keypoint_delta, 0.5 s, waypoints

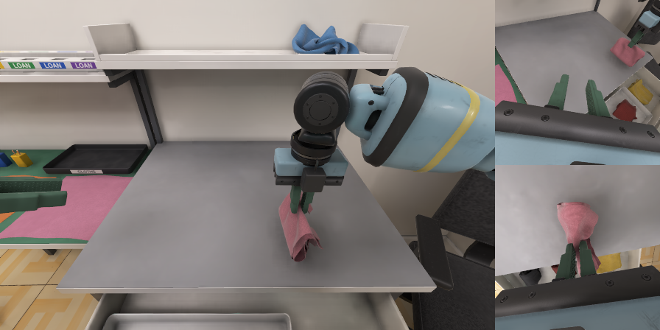R 103 305 279, 0 100 -1, 100 0 0, 9. L -284 207 216, 61 51 61, 71 -1 -70, 30. Base. Head 0 36. Camera 537, 0 59 81, 100 0 0

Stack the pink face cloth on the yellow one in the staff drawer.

R500498496504499502495499502 L500499496499499501499498501 B452500501
